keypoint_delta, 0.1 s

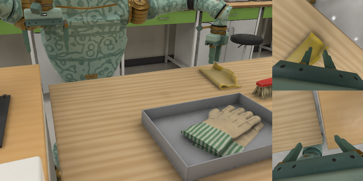R -292 225 823, 0 100 0, -94 0 -35, 110. L 352 351 1082, 0 100 0, 73 0 69, 37. Camera 412, 0 42 91, 100 -1 0

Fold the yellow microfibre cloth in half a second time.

R500500499501501501501501501 L507488470490499509511499492
